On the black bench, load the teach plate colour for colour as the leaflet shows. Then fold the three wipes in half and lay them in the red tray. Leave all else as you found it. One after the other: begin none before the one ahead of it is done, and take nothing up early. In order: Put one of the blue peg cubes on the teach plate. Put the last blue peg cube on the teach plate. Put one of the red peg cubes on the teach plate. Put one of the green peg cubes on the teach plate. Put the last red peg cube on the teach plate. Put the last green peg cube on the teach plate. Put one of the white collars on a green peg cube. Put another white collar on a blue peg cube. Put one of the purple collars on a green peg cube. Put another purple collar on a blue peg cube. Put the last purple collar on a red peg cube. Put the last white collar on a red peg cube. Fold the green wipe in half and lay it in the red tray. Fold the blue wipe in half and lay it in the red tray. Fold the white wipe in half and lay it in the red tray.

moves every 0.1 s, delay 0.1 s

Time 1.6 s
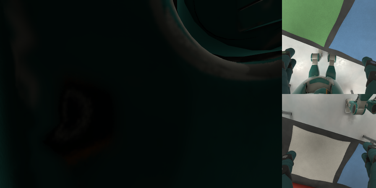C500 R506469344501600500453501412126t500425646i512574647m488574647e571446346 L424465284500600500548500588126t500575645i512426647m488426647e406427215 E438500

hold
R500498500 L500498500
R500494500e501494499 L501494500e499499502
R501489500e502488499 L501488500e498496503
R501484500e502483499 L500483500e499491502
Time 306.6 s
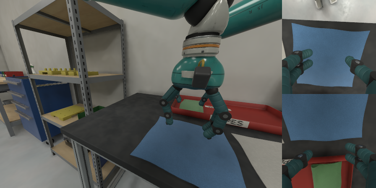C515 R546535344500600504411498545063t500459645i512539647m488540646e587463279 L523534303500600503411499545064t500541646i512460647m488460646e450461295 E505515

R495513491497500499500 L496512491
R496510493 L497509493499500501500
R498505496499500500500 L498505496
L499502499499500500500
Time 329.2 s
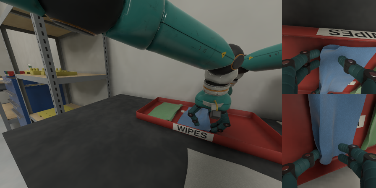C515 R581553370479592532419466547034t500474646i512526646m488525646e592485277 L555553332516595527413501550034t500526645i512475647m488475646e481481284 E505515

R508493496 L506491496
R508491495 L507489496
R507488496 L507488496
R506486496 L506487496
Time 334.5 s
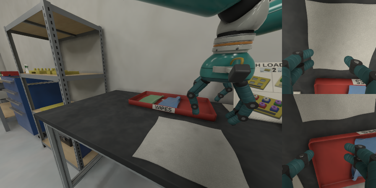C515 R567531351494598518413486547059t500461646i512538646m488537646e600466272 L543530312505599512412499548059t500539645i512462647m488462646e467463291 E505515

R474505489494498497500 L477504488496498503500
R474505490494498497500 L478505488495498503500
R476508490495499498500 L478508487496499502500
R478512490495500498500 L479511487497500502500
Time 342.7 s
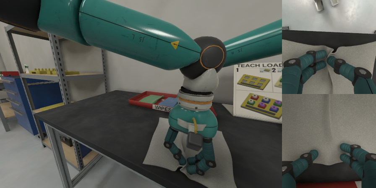C515 R544558342501600500411501545042t500470646i512529647m488529647e583479282 L523556300500600500411500545000t500505641i512487645m488487645e452476296 E505515

hold
Ri500499500
Rm500496499
hold
Rt500501500m500497500
Ri500498500m500499500
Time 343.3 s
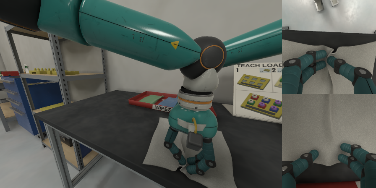C515 R544558342501600500411501545040t500471645i512530647m488526646e583479282 L523556300500600500411500545000t500505641i512487645m488487645e452476296 E505515

Rm500501500
Rm500502500
Ri500497500m500503501
Rm500504501
Rt500499500
Rm500504501
Ri500496499m500505500
hold
Rm500505500
Rm500505501
Ri500498500
Rt500498501
hold
Ri500499501m500505502
hold
Rt500497501
hold
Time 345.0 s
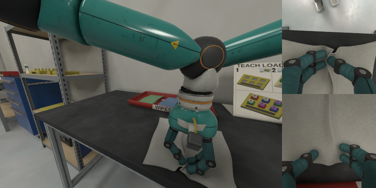C515 R544558342501600500411501545040t500471645i512528647m488528646e583479282 L523556300500600500411500545000t500505641i512487645m488487645e452476296 E505515

hold
Ri500501500m500506501
hold
Rt500497501
hold
Ri500501500
Rt500496501
Ri500502500
Rm500506502
hold
Rt500495501
Rm500507501
hold
Ri500499500
Rm500508501
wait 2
Rt500495500
R500505499
R500504499
Rt500496501
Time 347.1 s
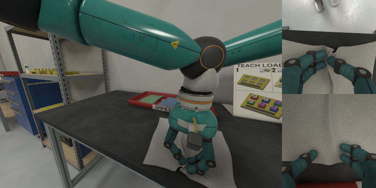C515 R544558342501600500411501545044t500468645i512529647m488529646e583479282 L523556300500600500411500545000t500505641i512487645m488487645e452476296 E505515

hold
Rt500498501
hold
Rm500505502
R500504500t500498501
Rt500499501
hold
Rm500505501
Rt500496500i500504500m500508501
Rt500495499m500509500
hold
Rt500496500m500509501
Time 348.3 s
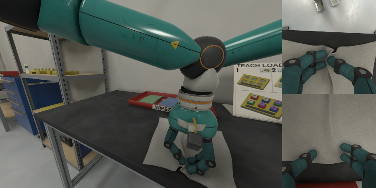C515 R544558342501600500411501545045t500468646i512530647m488530647e583479282 L523556300500600500411500545000t500505641i512487645m488487645e452476296 E505515

Rm500509501
Rm500509501
Rm500509501
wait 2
Rt500504500i500495500m500498500
Rm500496500
Rt500505500m500496500
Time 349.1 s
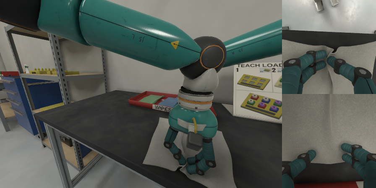C515 R544558342501600500411501545049t500466645i512531647m488533646e583479282 L523556300500600500411500545000t500505641i512487645m488487645e452476296 E505515

Ri500495500m500495500
Rt500505500i500495500
Rt500501500i500495500m500500501
Rt500499500i500495500m500501500
Ri500494500
hold
Ri500494499
Rt500506499i500495499m500496500
Rt500515496i500488496m500489498
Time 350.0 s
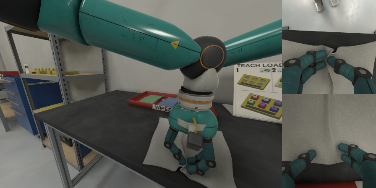C515 R544558342501600500411501545045t500466646i512525647m488531646e583479282 L523556300500600500411500545000t500505641i512487645m488487645e452476296 E505515

Rt500524493i500482494m500483496
Rt500522493i500481494m500481495
Rt500516495i500486496m500483496
Rt500510497i500489497m500487497
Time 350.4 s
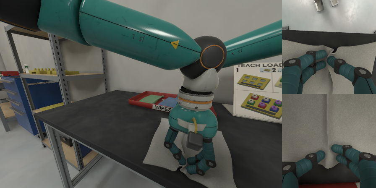C515 R544558342501600499411501545009t500488640i512510642m488518643e583479282 L523556300500600500411500545000t500505641i512487645m488487645e452476296 E505515

Rt500507498i500491498m500491498
Rt500507498i500490498m500493499
Rt500508498m500494499
Rt500509497i500489497m500493499
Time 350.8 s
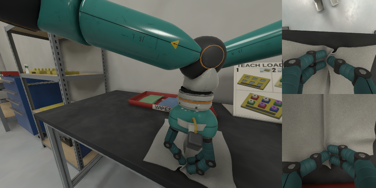C515 R544558342501600499411501545000t500493640i512504643m488507642e583479282 L523556300500600500411500545000t500505641i512487645m488487645e452476296 E505515

Rt500511496i500488496m500492498
R501502500500500501500t500508497i500491497m500495498
R502500499t500497501i500503500m500505501
R503499499501500501500t500484504i500517502m500516503
R504499499t500480504i500521502m500519503
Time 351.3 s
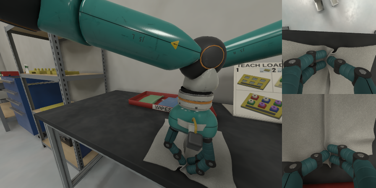C515 R545558341500600500411500545000t500492641i512506644m488509644e584479281 L523556300500600500411500545000t500505641i512487645m488487645e452476296 E505515

R504499499i500518502
R504500499
R504501499
R503501498i500501500m500501500
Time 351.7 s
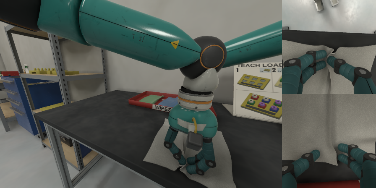C515 R547557341500600500411499545035t500473645i512525646m488525647e587478280 L523556300500600500411500545000t500505641i512487645m488488645e452476296 E505515

R502501499
hold
hold
hold
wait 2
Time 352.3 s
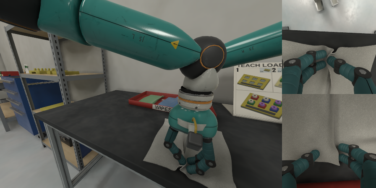C515 R547557340500600500411499545036t500473645i512526646m488526647e588478280 L523556300500600500411500545000t500505641i512487645m488488645e452476296 E505515

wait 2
R500503501
R500504501
R500504500
R500504500
hold
Rt500500501
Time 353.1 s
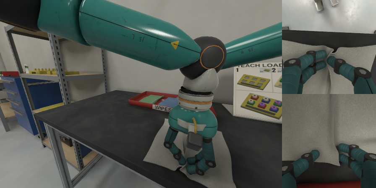C515 R547558341500600501411499545036t500473645i512526646m488526646e587478280 L523557300500600500411500545000t500505641i512487645m488488645e452476296 E505515

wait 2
Rt500505500i500495500m500496500
hold
Rm500495500
Rt500505500i500495500m500495500
Rt500505500m500495500 Lt500486493
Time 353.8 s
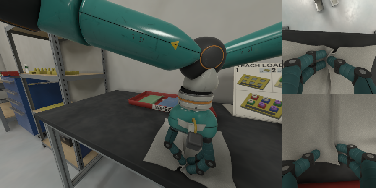C515 R547558341500600500411500545031t500474646i512522646m488524647e587478280 L523557300500600500411500545000t500505641i512487645m488488645e452476296 E505515

Rt500506500i500495500m500495500
Rt500506499i500495500m500494500
Rt500507499i500495500m500494500
Rt500507499i500495500m500494499
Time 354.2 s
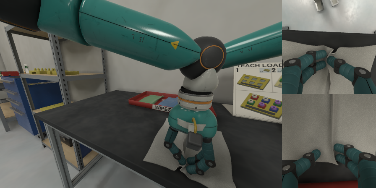C515 R548558341500600500411500545026t500475646i512516646m488520647e587478280 L523556300500600500411500545000t500504642i512487645m488487645e452476296 E505515

Rt500506499i500495500m500494499
Rt500506500i500495500m500494500
Ri500495500
Rt500506499i500495500m500499499
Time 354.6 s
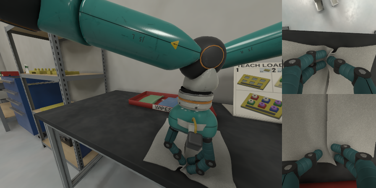C515 R547558341500600501411499545018t500479646i512511647m488518647e587478280 L523556300500600500411500545000t500504642i512487645m488487645e452476296 E505515

Rt500508499i500494500
Ri500494499
Rt500507499i500498499
Rt500506499
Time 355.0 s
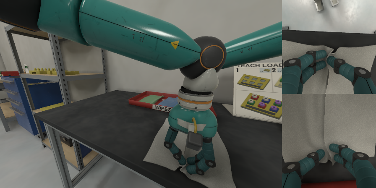C515 R547558341499600501411499545010t500485646i512508647m488516646e587478280 L523556300500600500411500545000t500504642i512487645m488487645e452476296 E505515

Rt500506499
Rt500506500
Rt500505500i500499500
Rt500506500
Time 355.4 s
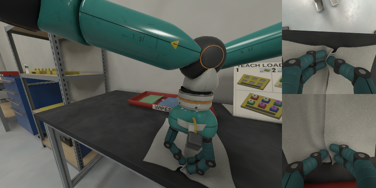C515 R547558341499600501411499545006t500489646i512509647m488517646e587478280 L523556300500600500411500545000t500504642i512487645m488487645e452476296 E505515

Rt500506499 L499505501
Rt500507499
Rt500506499
Rt500510495i500491496m500494498
Rt500519489i500484493m500486495
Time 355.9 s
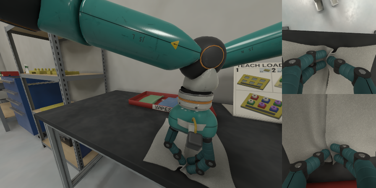C515 R547558341500600501411499545003t500493647i512511648m488517646e588478280 L523556300500600500411500545000t500504642i512487645m488487645e452476296 E505515

Rt500524485i500479490m500482493
hold
Rt500519489
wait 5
R501502500 L499500501
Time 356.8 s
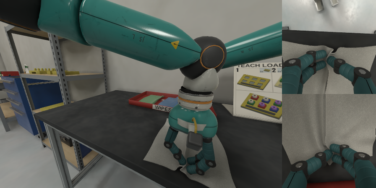C515 R547557341499600501411499545000t500498643i512509647m488512645e588478280 L523556300500600500411500545000t500504642i512487645m488487645e452476296 E505515

R501497499 L499495501
R501489499 L499488501i500515494m500515494
R501481500 L500481500t500486492
R500478500 L501479499
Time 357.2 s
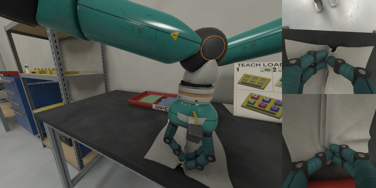C515 R547554340499600500411499545000t500499643i512509647m488511645e588477280 L522552300500600501411499545000t500504642i512488645m488488645e451474296 E505515

R500480499 L500481499499500500500t500485492m500515494
R500481500 L500481500
R500481501 L500480500
R500481500 L500480499i500515494
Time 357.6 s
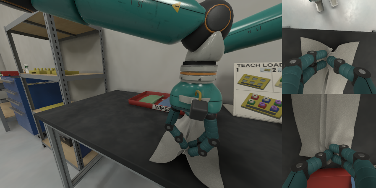C515 R547544340500600501411499545000t500499643i512508646m488511645e589472279 L522543300500600500411500545000t500504642i512488645m488488646e450469296 E505515

R500480499 L500480500m500516493
R500480499 L500481500
R499481500 L500481500
R499481500 L500480500t500484491
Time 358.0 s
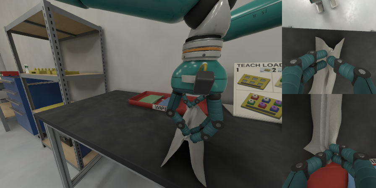C515 R547535340500600501411499545000t500499643i512508646m488511645e590467278 L522534300500600500411500545000t500505642i512488646m488488646e449464296 E505515

R500481500 L500480500
R500480500 L501480500
R501480500 L500481500
R500482500 L500482500
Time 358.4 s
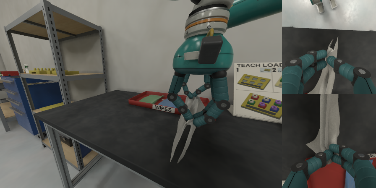C515 R547526340500600501411499545000t500499643i512508646m488511645e590463278 L522525300500600500411500545000t500505642i512488646m488488646e449459295 E505515

R499484500 L500484500
R500488500 L500488500
R500492500 L500491501
R500497500
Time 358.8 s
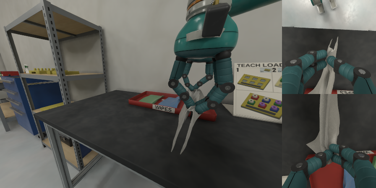C515 R547520340500600500411499545000t500499643i512508646m488511645e589459277 L522519300500600500411500545000t500505642i512488646m488488646e449455294 E505515

R500499500 L500499500
hold
hold
R500501500
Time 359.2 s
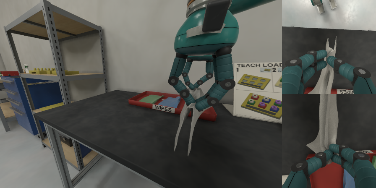C515 R547519340500600500411500545000t500499643i512508646m488511645e589459277 L522517300500600500411500545000t500505642i512488646m488488646e449454294 E505515

hold
hold
hold
hold
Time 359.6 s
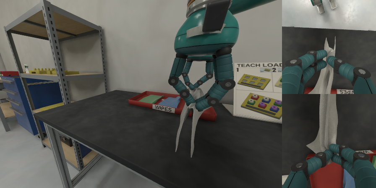C515 R547519340500600500411500545000t500499643i512508646m488511645e589459277 L522517300500600500411500545000t500505642i512488646m488488646e449454294 E505515

hold
hold
hold
hold
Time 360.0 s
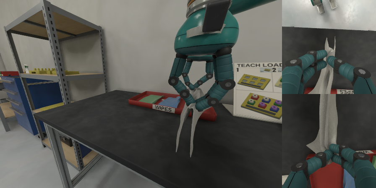C515 R547519340500600500411500545000t500499643i512508646m488511645e589459277 L522517300500600500411500545000t500505642i512488646m488488646e449454294 E505515

hold
hold
hold
hold
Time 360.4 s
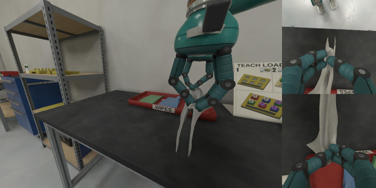C515 R547519340500600500411500545000t500499643i512508646m488511645e589459277 L522517300500600500411500545000t500505642i512488646m488488646e449454294 E505515

hold
hold
hold
hold
hold
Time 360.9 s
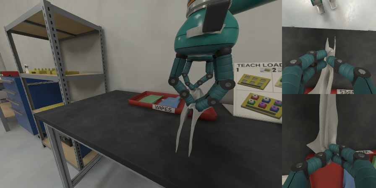C515 R547519340500600500411500545000t500499643i512508646m488511645e589459277 L522517300500600500411500545000t500505642i512488646m488488646e449454294 E505515

hold
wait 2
R505500503501500500500 L505500503501500499500
R511500506503500500500 L511500506501500498500
R517499510505501499500 L517499510501500496500
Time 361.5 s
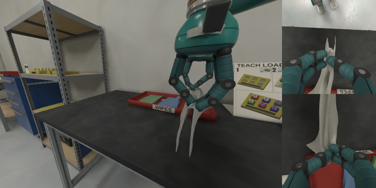C515 R548519341500600501411499545000t500499643i512508646m488511645e589459277 L523517300501600500411500545000t500505642i512488646m488488646e449454294 E505515

R521498513507501499500 L522499513502500495500
R522498514508501499500 L524499514502501495500
R522499514507502498500 L523499514502501495500
R523499514507502498500 L523499514503501495500
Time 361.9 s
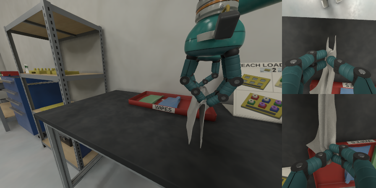C515 R555518345501600509411496546000t500499643i512508646m488511645e594459275 L531517305506600502411504545000t500505642i512488646m488488646e455456293 E505515

R523499514508502499500 L523499514503501494500
R523498514508501499500 L523498514502500494500
R522498514508501498500 L523499514502500495500
R522499515508502498500 L523499514503501495500
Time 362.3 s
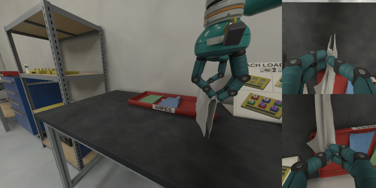C515 R566518353503598521412493548000t500499643i512508647m488511645e597459273 L542517312515599505412511547000t500504642i512488646m488488646e461458292 E505515

R522499514507502498500 L524499514503501494500
R522499514507502498500 L524499514502500494500
R522498514508501499500 L523498514502500495500
R521499513507501499500 L521498513503501495500
